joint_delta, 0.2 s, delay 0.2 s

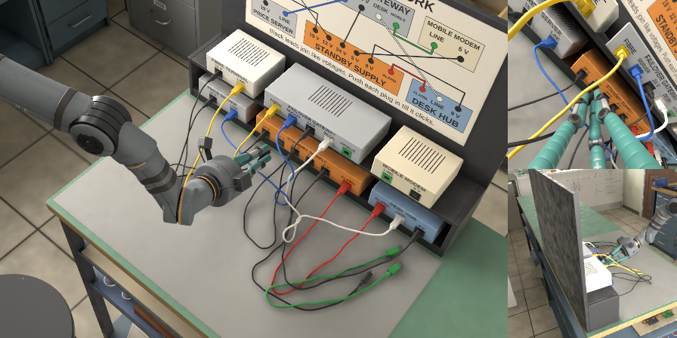R joints 29 40 100 51 77 74 -80, 628 -464 66, 94 1 -34, 34 0 94, 14. Torso joints 913. Base. Camera -145 -1014 1257, 49 36 -80, 63 -77 4

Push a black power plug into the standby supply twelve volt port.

R511461530451532472526486
